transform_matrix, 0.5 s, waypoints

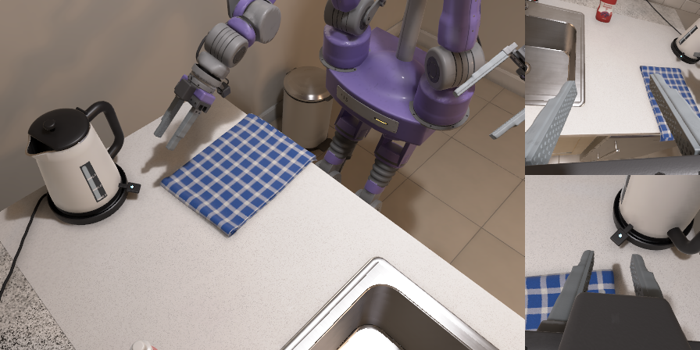R 678 -111 141, 74 -6 -67, -8 -100 0, 40. L 362 382 348, 83 -25 -50, -5 -92 38, 80. Camera 1009 534 870, -44 -45 -78, -72 69 0
right matrix: 0.670 -0.083 0.738 0.678 -0.059 -0.997 -0.059 -0.111 0.740 -0.004 -0.673 0.141; gripper: 0.040
left matrix: 0.555 -0.047 0.830 0.362 0.291 -0.924 -0.246 0.382 0.779 0.378 -0.500 0.348; gripper: 0.080

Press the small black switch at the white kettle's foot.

right matrix: 0.670 -0.083 0.738 0.642 -0.058 -0.997 -0.059 -0.102 0.740 -0.003 -0.673 0.165; gripper: 0.080
left matrix: 0.555 -0.046 0.830 0.362 0.291 -0.925 -0.246 0.382 0.779 0.378 -0.500 0.348
